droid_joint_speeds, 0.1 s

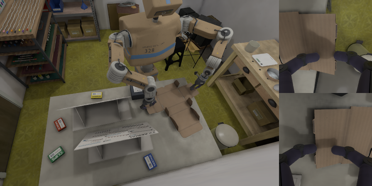R joints 102 26 -119 98 -60 7 74, 403 -202 24, 1 8 -100, 4 100 9, 25, tips 0 -24 133, 0 18 131. L joints 102 29 -120 93 -61 10 63, 419 234 24, 0 -8 -100, 3 100 -8, 24, tips 0 23 132, 0 -18 130. Torso joints 510. Base. Camera 757 -509 973, -44 27 -85, 44 90 6

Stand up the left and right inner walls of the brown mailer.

[0.04, 0.14, 0.11, 0.08, 0.07, 0.07, -0.02, 0.92, 0.000, 0.010, -0.006, 0.000, 0.000, 0.000, 0.04, 0.11, 0.11, 0.05, 0.05, 0.14, -0.02, 0.93, 0.000, -0.017, -0.013, 0.000, 0.000, 0.000, 0.002, 0.000, 0.000, 0.00]
